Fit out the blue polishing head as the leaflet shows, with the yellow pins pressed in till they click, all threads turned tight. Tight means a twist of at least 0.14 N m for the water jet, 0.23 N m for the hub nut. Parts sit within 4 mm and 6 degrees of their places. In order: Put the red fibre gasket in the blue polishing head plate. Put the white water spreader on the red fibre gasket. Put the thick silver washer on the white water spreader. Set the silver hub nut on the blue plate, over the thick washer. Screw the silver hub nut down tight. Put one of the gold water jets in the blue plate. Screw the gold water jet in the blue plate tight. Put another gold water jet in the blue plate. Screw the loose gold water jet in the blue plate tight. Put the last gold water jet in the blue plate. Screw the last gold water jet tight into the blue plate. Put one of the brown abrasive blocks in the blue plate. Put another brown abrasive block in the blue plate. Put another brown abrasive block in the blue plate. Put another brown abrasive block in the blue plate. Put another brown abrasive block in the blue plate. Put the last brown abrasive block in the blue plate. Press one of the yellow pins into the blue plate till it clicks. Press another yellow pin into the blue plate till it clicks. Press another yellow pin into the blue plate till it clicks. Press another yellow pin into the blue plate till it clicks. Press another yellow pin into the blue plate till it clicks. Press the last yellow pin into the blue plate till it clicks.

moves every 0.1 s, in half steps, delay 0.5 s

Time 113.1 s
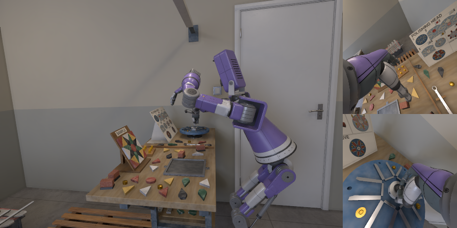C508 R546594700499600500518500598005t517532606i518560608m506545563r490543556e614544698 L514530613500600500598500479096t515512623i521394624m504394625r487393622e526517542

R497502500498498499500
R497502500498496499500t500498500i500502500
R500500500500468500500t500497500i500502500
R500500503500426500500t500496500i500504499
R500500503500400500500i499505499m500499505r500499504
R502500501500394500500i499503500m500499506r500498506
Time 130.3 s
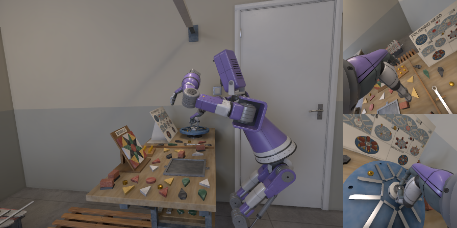C508 R546593700499600499419500558005t515533606i518560609m507545563r490543556e641535695 L514530614500600500598500479096t515512623i521394624m504394625r487393622e526517542

Rt505522486i504477483
hold
hold
R500502500500520500500
R501502498500540500500
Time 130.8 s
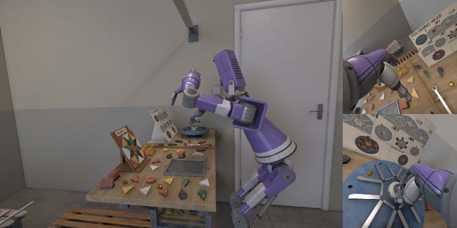C508 R546593700499600499419500558005t516533606i519560609m507545563r490543556e641535695 L514530614500600500598500479096t515512623i521394624m504394625r487393622e526517542

R501504498500548500500
R501504498501550498500
R501504498501550498500
R501506498500548500500
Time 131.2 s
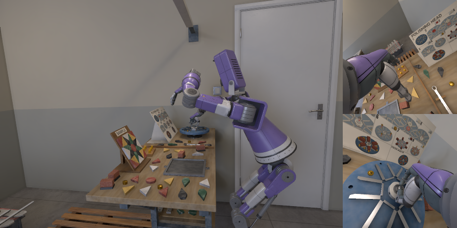C508 R546593700499600499421500562005t515533607i518560609m507545563r490543556e640535695 L514530614500600500598500479096t515512623i521394624m504394625r487393622e526517542

R500506500500532500500t509522485i505476483
R502506501
hold
hold
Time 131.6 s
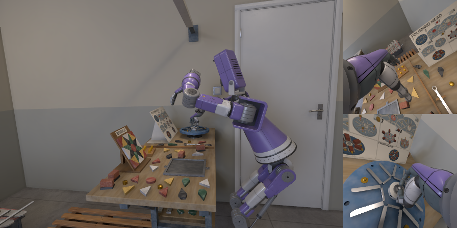C508 R546593700499600500446499584005t513533607i519560609m507545563r490543556e633538697 L514530614500600500598500479096t515512623i521394624m504394625r487393622e526517542

hold
R500500500500500500500
hold
hold
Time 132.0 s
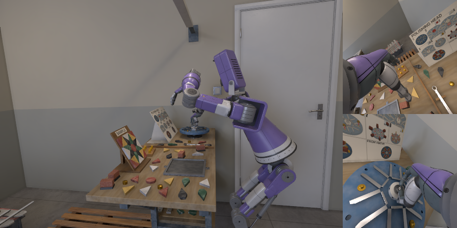C508 R546593700499600500457499590005t512533607i519560610m507545563r490543556e630540698 L514530613500600500598500479096t515512623i521394624m504394625r487393622e526517542

Rt511523485
R500502500t508515492i503484491
R502504501500506497500t501503499i500497499
R502506501t500499500i501501500
Rt500498500
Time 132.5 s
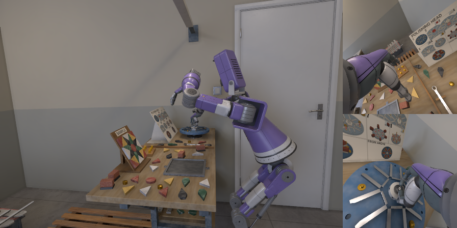C508 R546593700498600500456499590005t512533607i518560610m507545563r490543556e631539698 L514530614500600500598500479096t515512623i521394624m504394625r487393622e526517542

R500504500501502498500t500497500i500503500
Rt500497500i500503500
Rt501493501i499508499m500499503r500499503
Rt502490500i498510499m500498507r500499505
R500488500t503493499i498508498m500498507r500499505
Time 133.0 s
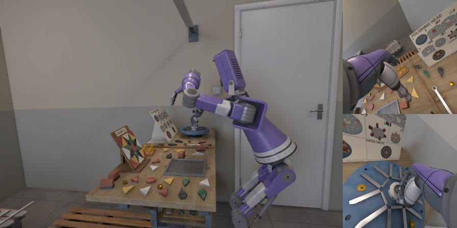C508 R546594700500600500458500591006t512532607i518561610m507545563r490543556e630540698 L514530614500600500598500479096t515512623i521394624m504394625r487393622e526517542

R500466500t503497499m500500506r500499505
R497448490500494500500i500501499m500500505r500499504
R489442468500476500500r500498504
R481452443500458500500t501500500
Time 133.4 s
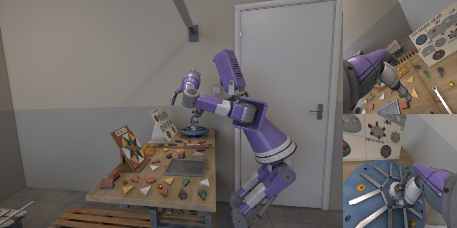C508 R546594700500600500459500591015t513526608i518567609m507544565r490543558e629540698 L514530614500600500598500479096t515512623i521394624m504394625r487393622e526517542

R472474422500442500500
R467492411500434500500
R467500408498432499500
R467502408498430499500
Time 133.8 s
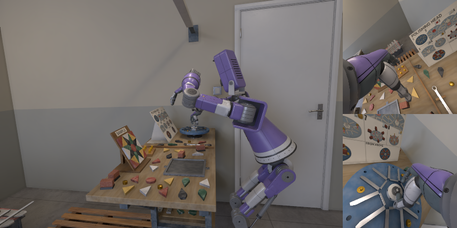C508 R545586699500600500456500590022t516521607i517573607m507543573r490541564e629539698 L514530614500600500598500479096t515512623i521394624m504394625r487393622e526517542

R467502408499432502500
R466502405499430502500
R467504408499432502500
R470516420498440499500
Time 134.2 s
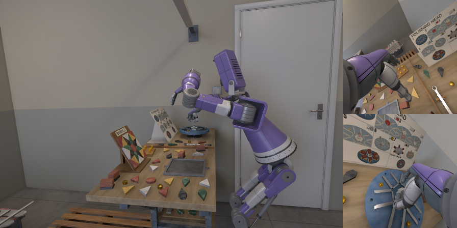C508 R540581682500600501423500563022t516521607i517573607m507543574r490540566e627540698 L514530614500600500598500479096t515512623i521394624m504394625r487393622e526517542

R482538448498462499500
R491558474500480500500e488508499
R497562493e498506499
R500560500499498502500
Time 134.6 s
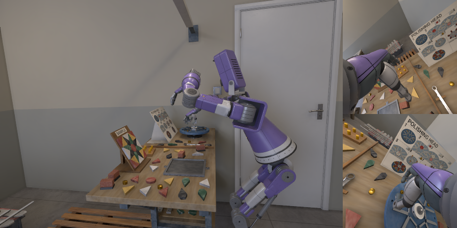C508 R533582662500600501402500518022t517521607i517573607m507543574r490540566e619543698 L514530614500600500598500479096t515512623i521394624m504394625r487393622e526517542

R500560500
R500556500
R500548500
R500536500
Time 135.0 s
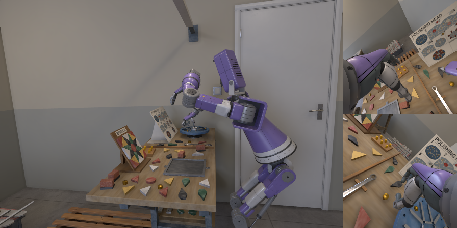C508 R529590653500600501400500493022t517521607i517573607m507543574r490540566e615545698 L514530614500600500598500479096t515512623i521394624m504394625r487393622e526517542

R500518500
R500506500
hold
hold
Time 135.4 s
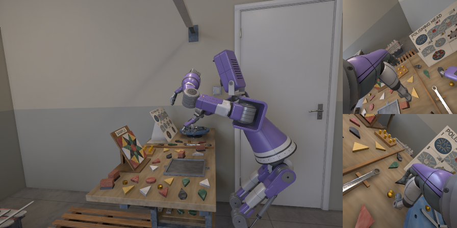C508 R529603653500600500400500492022t517521607i517573607m507543574r490540566e615548698 L514530614500600500598500479096t515512623i521394624m504394625r487393622e526517543

R500522500
R500542500
R500550500
R500542500
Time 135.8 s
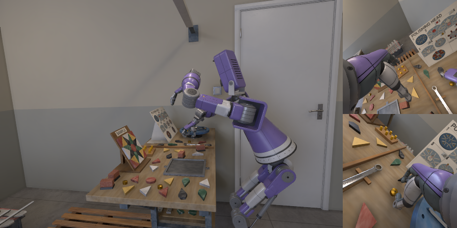C508 R529606653500600500400500493022t517521607i517573607m507543574r490540566e615549698 L514530614500600500598500479096t515512623i521394624m504394625r487393622e526517543

R500524500
hold
R500502500
hold
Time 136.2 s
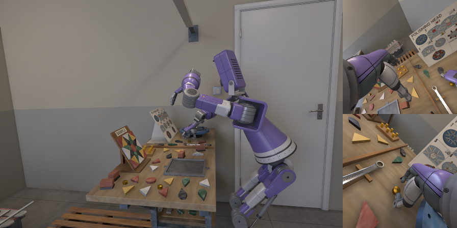C508 R529613653500600500400500493022t517521607i517573607m507543574r490540566e614551698 L514530614500600500598500479096t515512623i521394624m504394625r487393622e526517543

Rt500503500i500497500
Rt501505500i501495500
hold
Ri500495500
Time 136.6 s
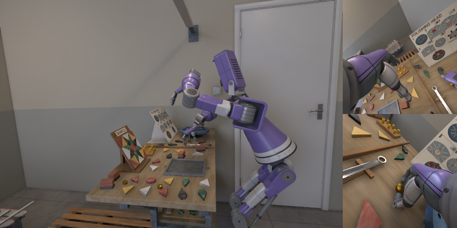C508 R529616653500600500400500493022t517521607i517573607m507543574r490540566e614552697 L514530614500600500598500479096t515512623i521394624m504394625r487393622e526517543

Rt500502500i500495500
Rt500502500i501495500
Rt500503500i501495500
Rt500499499i500499499
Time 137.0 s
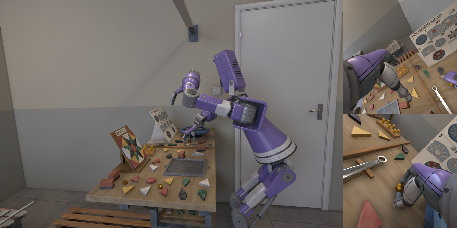C508 R529616653500600500400500493016t517525607i517569607m507543574r490540566e614552697 L514530614500600500598500479096t515512623i521394624m504394625r487393622e526517543

Rt500502498i500498498m500500499r500501499
R500500500t500505498i500496498m500500497r500500497
hold
Rt501506498i501494498m500500497r500500497
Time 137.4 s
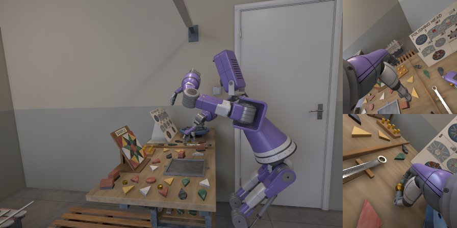C508 R529616653500600500400500493012t517527607i518564608m507543574r490540566e614552697 L514530614500600500598500479096t515512623i521394624m504394625r487393622e526517543

Ri501493497m500500497r500500497
Rm500500497r500500497
Rt500505498m500500497r500500497
Rt500503499i501494499m500500497r500501497
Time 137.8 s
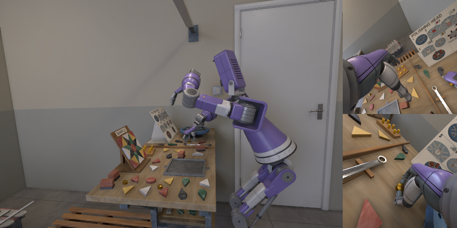C508 R529616653500600500400500493010t517528606i518564607m507543571r490540563e614552697 L514530614500600500598500479096t515512623i521394624m504394625r487393622e526517543

R500496500t500501499i501496499m500500497
R500488500m500501499r500502499
R500466500t499501499r500501501
R500446500m500501501
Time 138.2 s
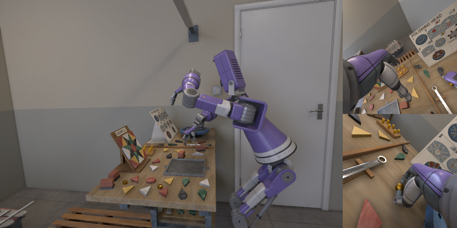C508 R529616653500600500400500493010t518529606i518564607m507543568r490540560e614552697 L514530614500600500598500479096t515512623i521394624m504394625r487393622e526517543

R500430500
R500422500
R500418500t500502499i500495498
R499418502t500503498i500494497m500500499r500500499
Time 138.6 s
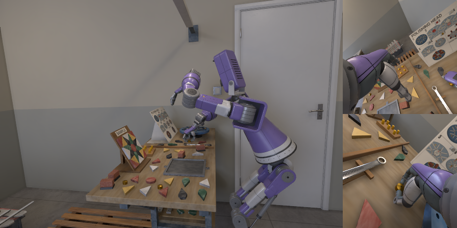C508 R529613653500600500400500493010t518528606i518564608m507544565r490542558e615551698 L514530614500600500598500479096t515512623i521394624m504394625r487393622e526517543

R500418507501494498500t500504498i501493497m500500498r500501498
R499420519500484497500
R499446546500460497500t500505498i501492497m500501498
R499478570500440500500r500500499
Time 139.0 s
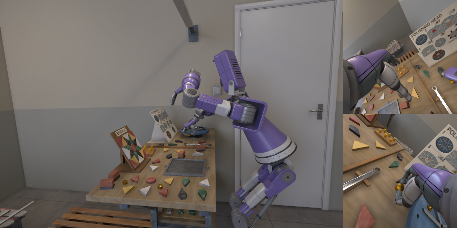C508 R529597653500600500400500493011t517528607i518564608m507544566r490542559e616547698 L514530614500600500598500479096t515512623i521394624m504394625r487393622e526517543

R497494584499430502500
R497500584499428502500
R498506582500426500500e473502500
R499516575500432500500e460508498
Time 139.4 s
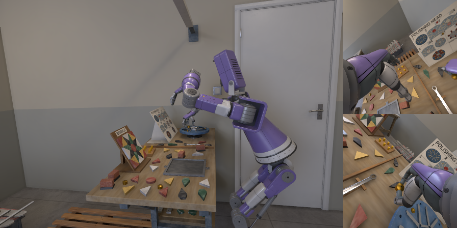C508 R529582657501600501402501479011t517529607i518563608m507545564r490543557e618543698 L514530613500600500598500479096t515512623i521394624m504394625r487393622e526517542

R499536550502454501500
R500558524500476500500
R500558507
R500546503503498500500t500503498i501495497
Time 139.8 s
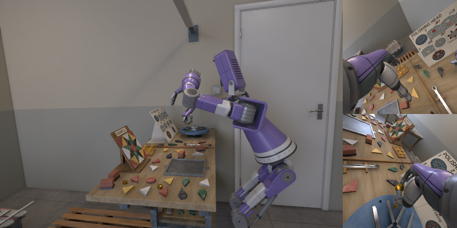C508 R529582675501600500425500434011t517529607i518563608m507545563r490543556e617543698 L514530614500600500598500479096t515512623i521394624m504394625r487393622e526517542

R500526500t500501499i501496498m500499501r500500501
R500510500m500499502r500500502
Rm500499502r500499502
Rm500500502r500499502
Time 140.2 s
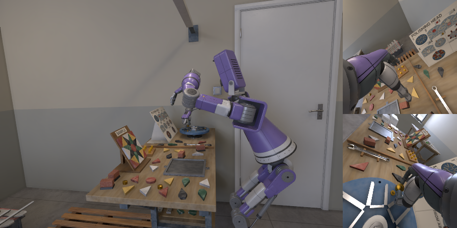C508 R529592682500600499441500419011t517529607i518563608m507545563r490543556e613546698 L514530614500600500598500479096t515512623i521394624m504394625r487393622e526517542

hold
R500502500
R500508500499500502500
R500510500
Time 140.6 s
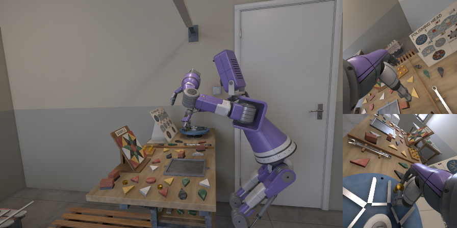C508 R529595682500600501442501419011t518528607i518564608m507544565r490542558e613547698 L514530614500600500598500479096t515512623i521394624m504394625r487393622e526517542

R500510500
R498510499
R498510499
Rt500502499
R500498500i501495498
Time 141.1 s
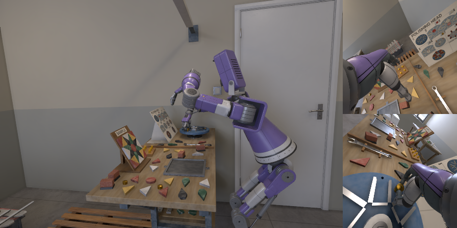C508 R529596682500600500442500419011t518528607i518564608m507545566r490542559e613547698 L514530614500600500598500479096t515512623i521394624m504394625r487393622e526517542

Rr500500499
R500500500m500500499
hold
hold
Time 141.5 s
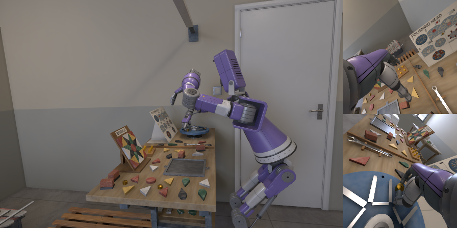C508 R528598682499600500442500419011t518528607i518564608m507545566r490542559e613547698 L514530614500600500598500479096t515512623i521394624m504394625r487393622e526517542

hold
R502500501500544500500t500503498m500500499r500501499
R502502501500586500500i501494497
R503500500500598500500m500500499r500501499
R503500500499594502500t500504498m500500499r500500499
R501500498499588502500i501492497
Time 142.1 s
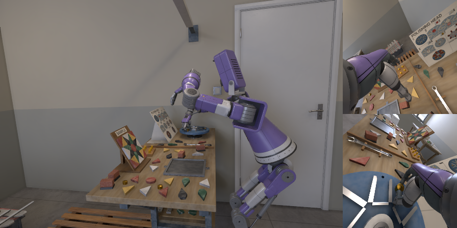C508 R528598682500600500442500419011t518528607i518564608m507545565r490542558e613547698 L514530614500600500598500479096t515512623i521394624m504394625r487393622e526517542

R501502498500586500500t501505498
R501502498500588500500m500501499
R501502498500596500500
R501502498500604500500r500501499
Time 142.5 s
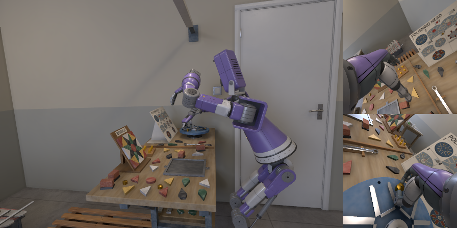C508 R529598682501600501408501461010t517529607i518564608m507545564r490543557e624543698 L514530614500600500598500479096t515512623i521394624m504394625r487393622e526517542

R501502498500608500500e430532499
R501502498502610501500
R501500498503610500500
R500500497501602498500e402536480
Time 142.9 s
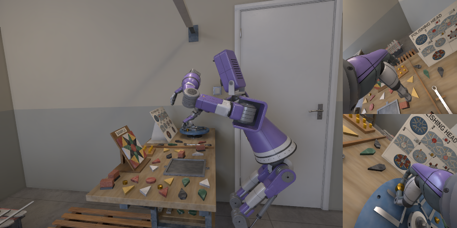C508 R529598682501600500403500524011t517529607i518564608m507545563r490543556e624543698 L514530614500600500598500479096t515512623i521394624m504394625r487393622e526517542

R498500499501564498500
R498500499502526497500
hold
hold
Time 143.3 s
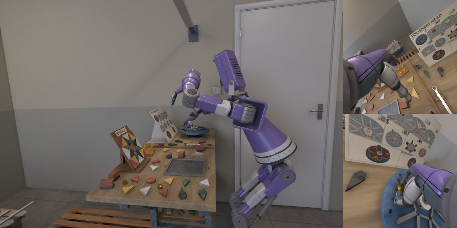C508 R530598682499600499448500585011t517529607i518564608m507546563r490544555e607551697 L514530614500600500598500479096t515512623i521394624m504394625r487393622e526517542

R500502500500498500500t502504498i501494497
Rt500501499i500498499
Rt500499500i500501500
R497502500500490497500t499498500i500501500
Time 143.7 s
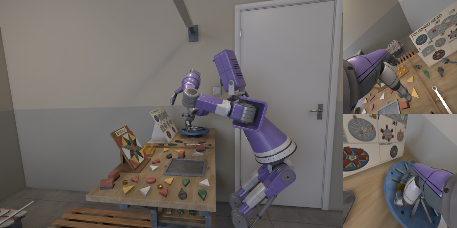C508 R530598682500600500484500599011t517529607i518563608m507546563r490544555e599553695 L514530614500600500598500479096t515512623i521394624m504394625r487393622e526517542

R499502502500456497500t500498500i500502500
R499500502500420500500t500497500i500502500
R500498503499402502500t500495500i500505500m500499502r500499502
R500498503500394500500i499504500m500499505r500499505
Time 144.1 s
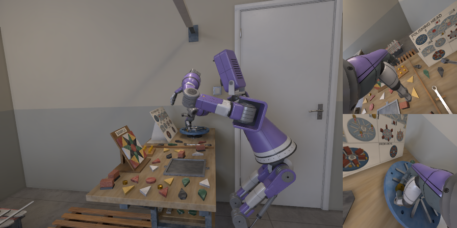C508 R530598682499600500483500599011t517529607i518564608m507546563r490544555e599553695 L514530614500600500598500479096t515512623i521394624m504394625r487393622e526517542

R500500500500394500500t500499500m500500506r500499505
R498500499499398502500m500500506r500499505
R497498500499404502500m499500505r500499505
R499498502499410502500m499499504r500499504
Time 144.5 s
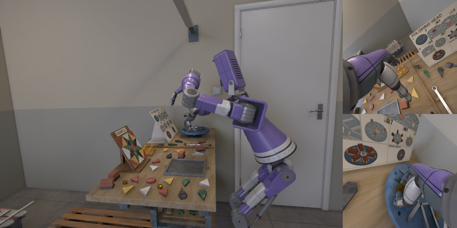C508 R529598682500600500447500585016t517525607i518567608m507545563r490544555e612549697 L514530614500600500598500479096t515512623i521394624m504394625r487393622e526517542

R499498502499412502500t500501500m500499503r500499503
R496498502499412502500
R496498499499412502500
R498500499499406502500e450520501
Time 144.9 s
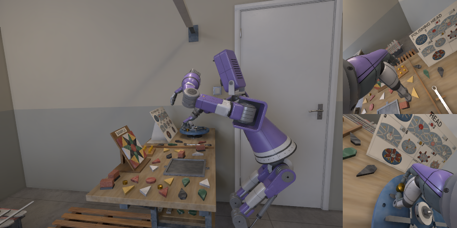C508 R529598682501600501404501527019t517523607i517570608m507545570r490542562e625543698 L514530614500600500598500479096t515512623i521394624m504394625r487393622e526517542

R500500497500396500500
R498498496500394500500
R500500497500394500500e406526488
R500502497500396500500
